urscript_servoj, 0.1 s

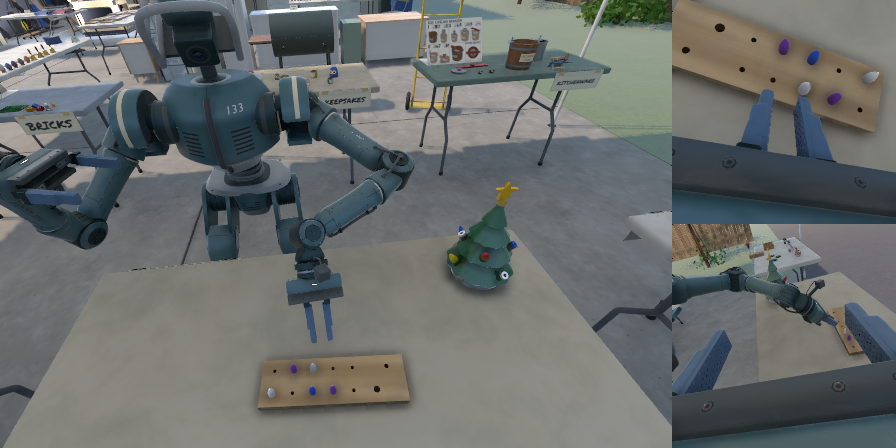R joints 40 29 8 116 -70 88 -25, 401 -155 370, 12 98 -14, 99 -12 3, 110. L joints 64 48 -76 104 -148 67 66, 588 221 71, 70 4 -72, 5 -100 -1, 22. Torso joints 312. Base. Camera 922 237 659, -75 6 -66, 11 99 -4
servoj([0.6913, 0.5088, 0.1333, 2.0249, -1.2261, 1.5373, -0.4316]) # right
rq_move(0) # right
servoj([1.1215, 0.8311, -1.3336, 1.8124, -2.5812, 1.1693, 1.1460]) # left
rq_move(205) # left
set_torso([0.312])
set_base([0.000, 0.000, 0.0000])

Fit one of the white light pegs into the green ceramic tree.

servoj([0.6889, 0.5082, 0.1339, 2.0262, -1.2265, 1.5371, -0.4329]) # right
servoj([1.1113, 0.8010, -1.3442, 1.7941, -2.6080, 1.1093, 1.1463]) # left
set_base([0.000, 0.000, -0.0001])
